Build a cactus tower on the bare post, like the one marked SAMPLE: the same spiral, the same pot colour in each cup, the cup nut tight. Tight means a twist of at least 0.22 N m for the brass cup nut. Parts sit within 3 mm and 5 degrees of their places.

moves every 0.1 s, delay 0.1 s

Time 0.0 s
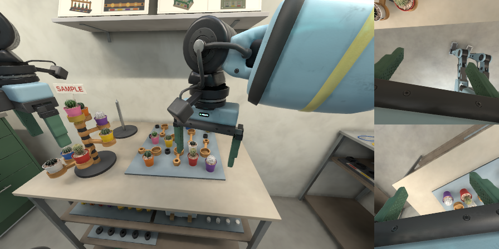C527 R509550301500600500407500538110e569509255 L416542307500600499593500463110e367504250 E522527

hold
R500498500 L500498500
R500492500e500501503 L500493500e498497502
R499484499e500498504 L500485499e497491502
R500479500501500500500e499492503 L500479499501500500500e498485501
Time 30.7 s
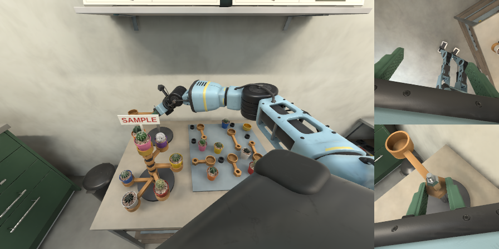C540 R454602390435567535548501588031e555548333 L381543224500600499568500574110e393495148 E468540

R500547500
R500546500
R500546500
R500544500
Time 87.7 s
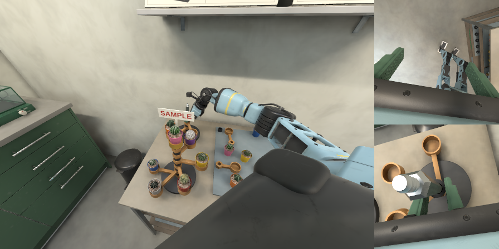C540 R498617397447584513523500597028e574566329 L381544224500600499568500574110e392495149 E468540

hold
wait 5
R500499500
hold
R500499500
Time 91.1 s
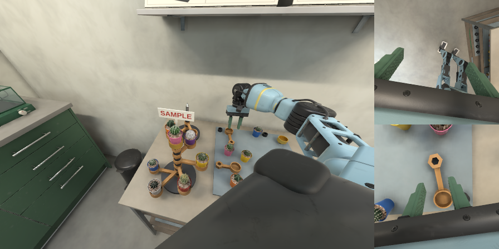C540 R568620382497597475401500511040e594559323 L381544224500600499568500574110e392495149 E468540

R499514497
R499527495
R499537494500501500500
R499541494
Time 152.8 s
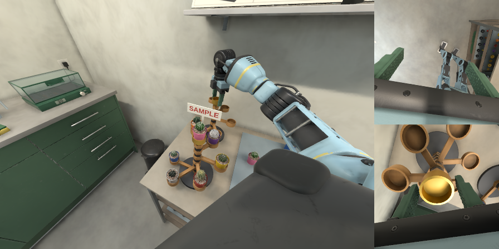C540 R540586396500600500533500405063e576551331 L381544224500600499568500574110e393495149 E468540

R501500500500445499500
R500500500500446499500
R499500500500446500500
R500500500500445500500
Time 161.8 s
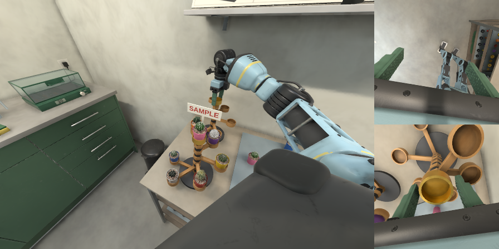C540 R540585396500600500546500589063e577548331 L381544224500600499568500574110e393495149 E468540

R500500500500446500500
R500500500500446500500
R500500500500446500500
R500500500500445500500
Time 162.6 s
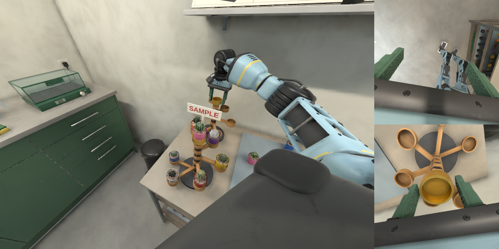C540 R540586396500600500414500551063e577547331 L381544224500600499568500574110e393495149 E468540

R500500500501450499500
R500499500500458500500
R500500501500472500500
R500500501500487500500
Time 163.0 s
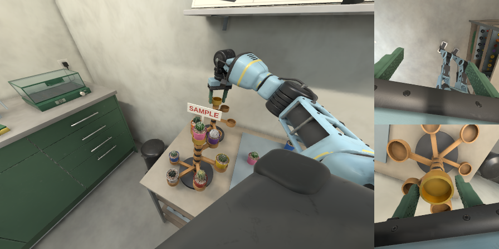C540 R540585396500600500403500475063e578546331 L381544224500600499568500574110e393495149 E468540

R500500500
hold
R500500500500501500492
hold
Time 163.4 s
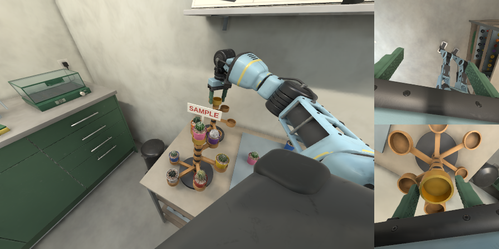C540 R540585396500600500405500469063e578546331 L381544224500600499568500574110e393495149 E468540

R500500500500500500492
hold
hold
hold
R501500500500508500492
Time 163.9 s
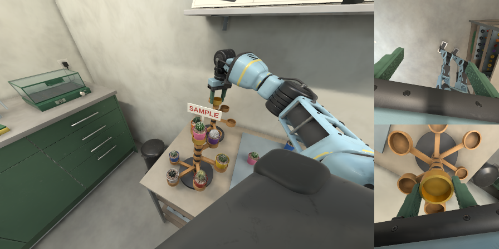C540 R540585396500600500405500469053e578546331 L381544224500600499568500574110e393495149 E468540

R501500500500521500500
R501500500500535500500
R500500500500546500500
R500500500500552500500
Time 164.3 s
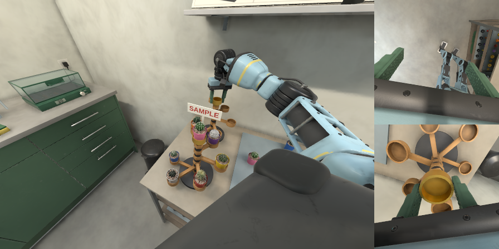C540 R540585396500600500400500498053e578546331 L381544224500600499568500574110e393495149 E468540

R500500500500554500500
R500500500500555501500
R500500500500555501500
R500500500500554501500
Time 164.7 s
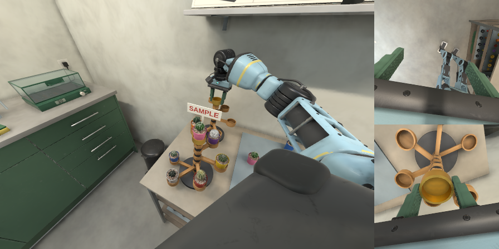C540 R540586396501600500428500569053e577547331 L381544224500600499568500574110e393495149 E468540

R500500500500555501500
R499500500500555501500
R499500500500554501500
R499500501500554501500
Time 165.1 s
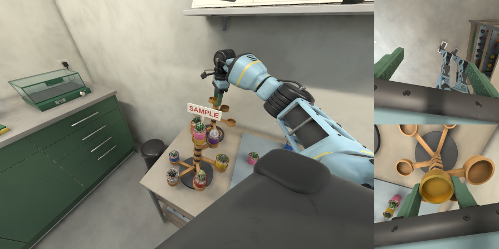C540 R540586396501600500501500600053e577548331 L381544224500600499568500574110e393495149 E468540

R499500501500555501500
R500500501500555501500
R500500501500554501500
R500500501500554501500
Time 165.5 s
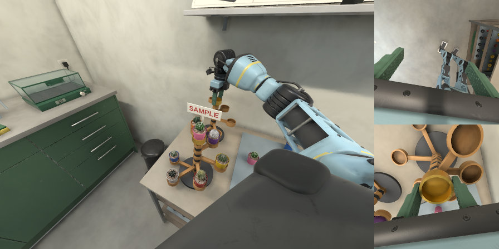C540 R540586396501600500573500569053e576549331 L381544224500600499568500574110e393495149 E468540

R500500501500555501500
R500500502500555501500
R500500502501555501500
R500500502501555501500
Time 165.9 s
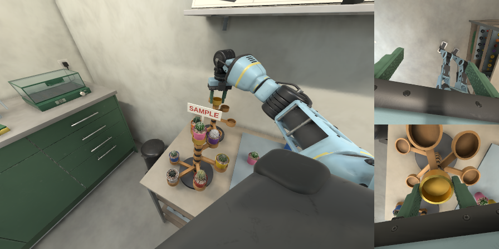C540 R540586396501600500599499485053e576550331 L381544224500600500568500574110e393495149 E468540

R501500502500554501500e501499500
R501499502500555501500
R501499501501556500500
R501499501501555500500
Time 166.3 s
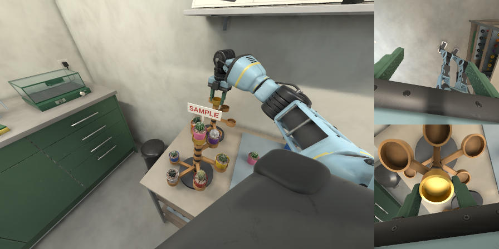C540 R540586396500600499557499418053e576550331 L381544224500600499568500574110e393495149 E468540

R501499501501554500500
R501499501501555500500
R501499501501555500500
R501499501501550500500
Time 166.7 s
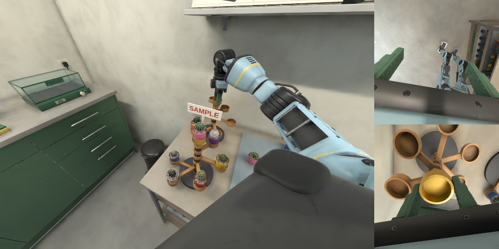C540 R540586396500600500480500402053e575551331 L381544224500600499568500574110e393495148 E468540

R501499500501542500500
R501499500501529500500
R501499500500513500500
hold
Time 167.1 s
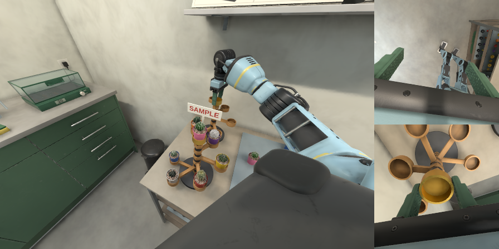C540 R540586396500600500433500426053e575552331 L381544224500600499568500574110e393495148 E468540

hold
hold
R501499500500500500510
hold
hold
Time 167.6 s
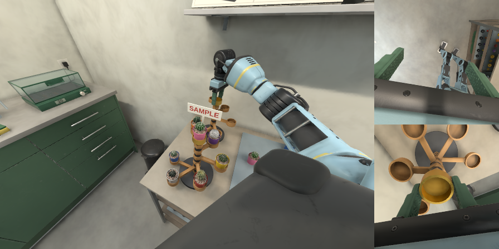C540 R540586396500600500432500427055e575552331 L381544224500600499568500574110e393495148 E468540

hold
R499500500500492500500
R500500500500479500500
R500500500500465500500
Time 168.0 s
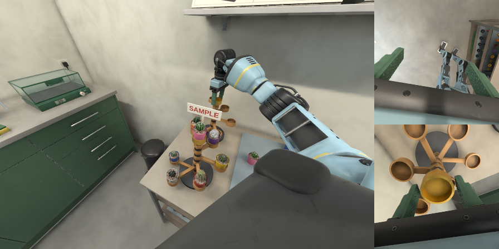C540 R540585396500600500439500421063e575552331 L381544224500600499568500574110e393495148 E468540

R500500500501454500500
R500500500501447500500
R500500500500445499500
R500500500500446499500
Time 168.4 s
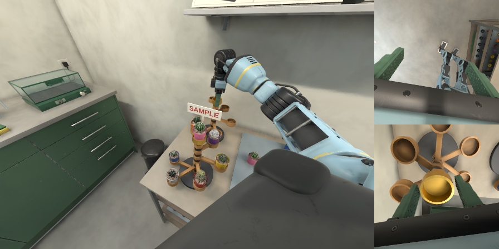C540 R540585396500600501504501400063e576551331 L381544224500600499568500574110e393495149 E468540

R500500500500446500500
R501500500500445500500
R500500500500445500500
R500500500500446500500
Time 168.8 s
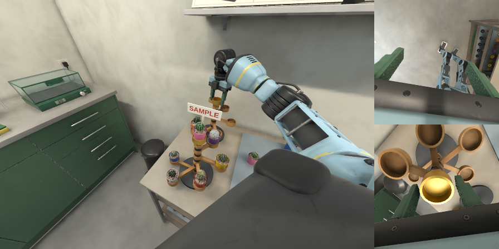C540 R540585396500600500575500434063e576550331 L381544224500600499568500574110e393495149 E468540

R500500500500446500500
R500500500500445500500
R500500500501445500500
R500500500501445500500
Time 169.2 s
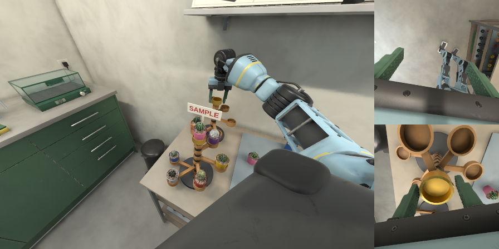C540 R540586396500600500600500508063e577549331 L381544224500600499568500574110e393495149 E468540

R500500500500446500500
R500500500500446499500
R499500500500446500500
R500499500500445500500
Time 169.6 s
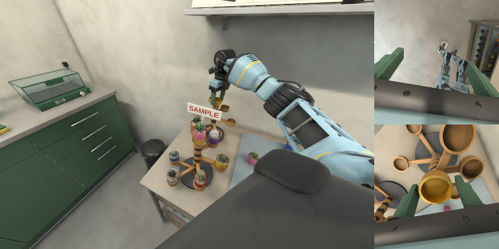C540 R540586396500600500563500578063e577548331 L381544224500600499568500574110e393495148 E468540

R500500500500445500500
R500500500500445500500
R500500500500446500500
R501500500500446500500
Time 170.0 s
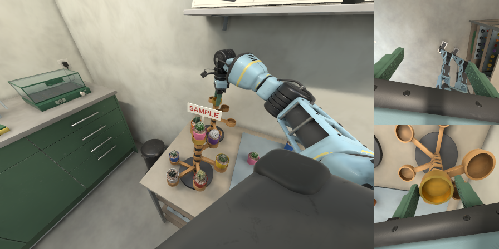C540 R540585396500600500497500600063e577547331 L381544224500600499568500574110e393495149 E468540

R500500500500445500500
R500500500500445500500
R500500500501446500500
R500500500501446500500
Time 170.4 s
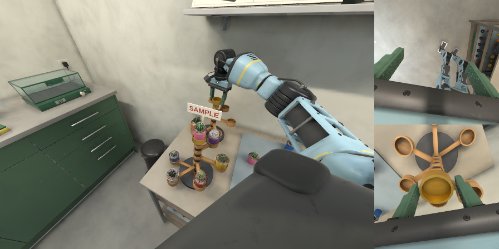C540 R540586396500600500419500559063e578546331 L381544224500600499568500574110e393495149 E468540

R500499500500445499500
R500499500500450499500
R500500500500458500500
R500501500500472500500
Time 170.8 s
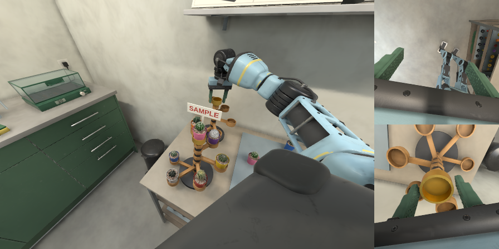C540 R540585396500600500401500487063e578546330 L381544224500600499568500574110e393495149 E468540

R500500500500487500500
R500500500
hold
R500500500500501500492
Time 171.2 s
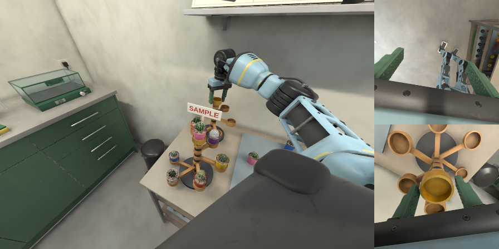C540 R540585396500600500405500469063e578546330 L381544224500600499568500574110e393495148 E468540

hold
R500500500500500500492
hold
hold
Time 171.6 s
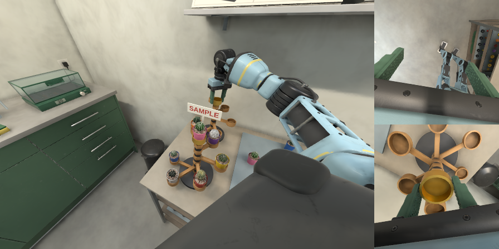C540 R540585396500600500405500469052e578546330 L381544224500600499568500574110e393495149 E468540

hold
R500500500500507500492
R500500500500521500500
R500500500500535500500
R500500500500546500500
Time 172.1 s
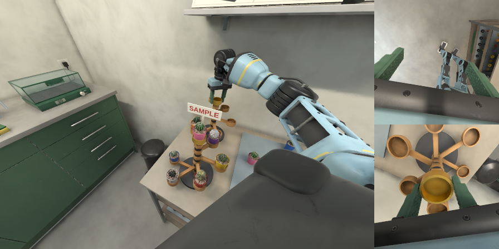C540 R540585396500600500401500490052e578546331 L381544224500600499568500574110e393495148 E468540

R500500500500552500500
R500500500500554501500
R500500500500555501500
R500500500500555501500
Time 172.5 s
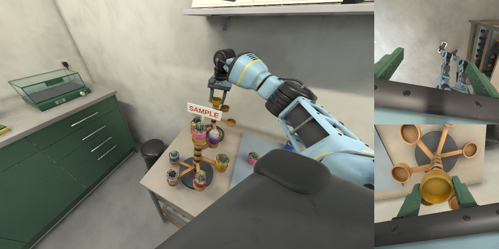C540 R540585396501600500421500561052e577547331 L381544224500600499568500574110e393495148 E468540

R500500500500555501500
R500500500500555501500
R500500500500555501500
R500500501500554501500
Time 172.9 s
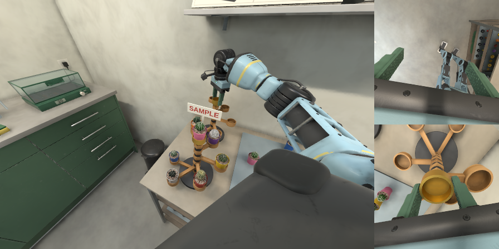C540 R540585396501600500481500598052e577547331 L381544224500600499568500574110e393495148 E468540

R500500501500554501500
R500500501500555500500
R500500501500555500500
R500500501500554500500
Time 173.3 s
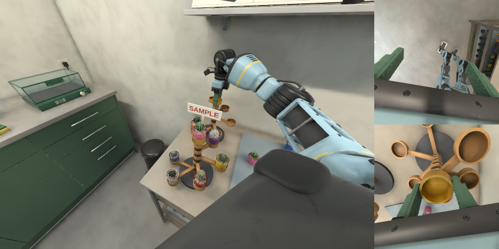C540 R540585396500600500566500575052e577548331 L381544224500600499568500574110e393495149 E468540

R500500501500554500500
R500500501500555500500
R500500501500555500500
R500500501500554500500
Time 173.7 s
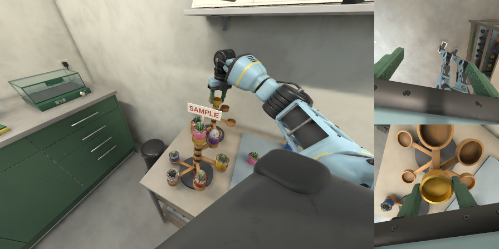C540 R540586396500600500600500505052e576549331 L381544224500600499568500574110e393495149 E468540

R500500501500555500500
R500500501500555501500
R501500501500555501500
R501499501500554501500
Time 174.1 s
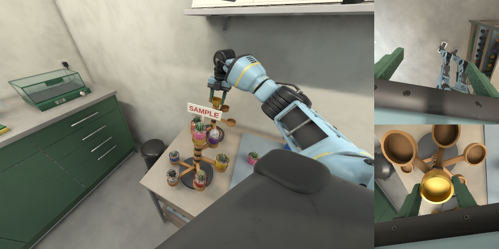C540 R540586396501600500572499431052e576551331 L381544224500600499568500574110e393495149 E468540

R501499501500555500500
R501499501500555500500
R501499501500555500500
R501499501500555500500
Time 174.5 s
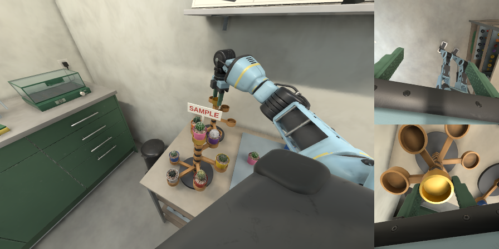C540 R540586396500600500510500401052e575551331 L381544224500600499568500574110e393495149 E468540

R501499501500550500500
R501499501500542500500
R501499500500529500500
R501499500501513500500
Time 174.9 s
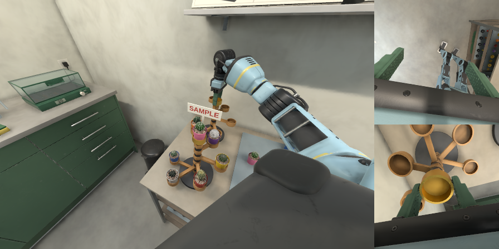C540 R540586396500600500441500419052e574553331 L381544224500600499568500574110e393495149 E468540

hold
hold
R501499501500500500511
hold
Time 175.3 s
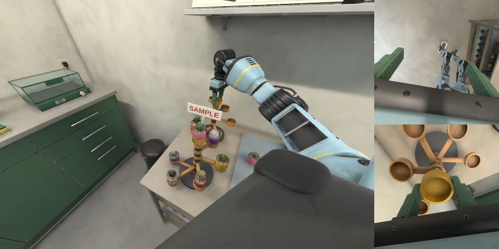C540 R540586396500600500432500426055e574553331 L381544224500600499568500574110e393495148 E468540

R500500500
hold
R500500500501497500500
R500500500500486500500
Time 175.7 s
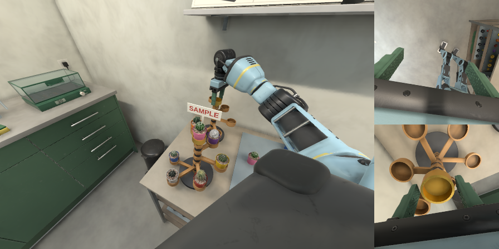C540 R540585396500600500433500426063e575553331 L381544224500600499568500574110e393495148 E468540

R500500500500472500500
R499500500500459500500
R499500500500450500500
R500500500500446500500
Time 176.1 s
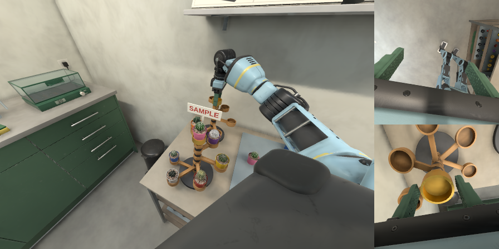C540 R540586396500600500473500404063e575552331 L381544224500600499568500574110e393495149 E468540

R500500500501445500500
R500500500501446500500
R501500500500446499500
R500500500500445499500
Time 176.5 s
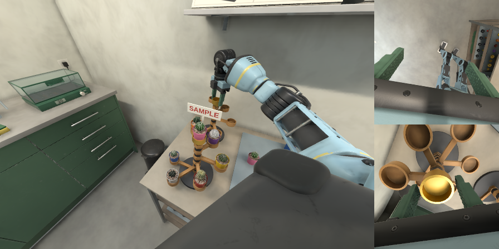C540 R540586396500600500542500409063e576551331 L381544224500600499568500574110e393495149 E468540

R499499500500445500500
R500499500500446500500
R501500500500446500500
R500501500500445500500
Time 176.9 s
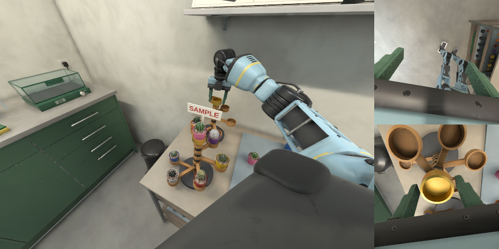C540 R540585396500600500595500468063e576550331 L381544224500600499568500574110e393495149 E468540

R500500500500445500500
R500499500500446500500
R500499500500446500500
R500500500500445500500
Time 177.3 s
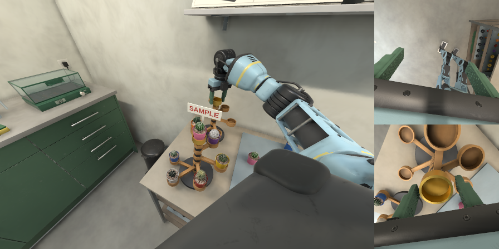C540 R540585396500600500583500555063e577548331 L381544224500600499568500574110e393495149 E468540

R500501500500445500500
R500500500501446500500
R500500500501445500500
R500500500500445500500
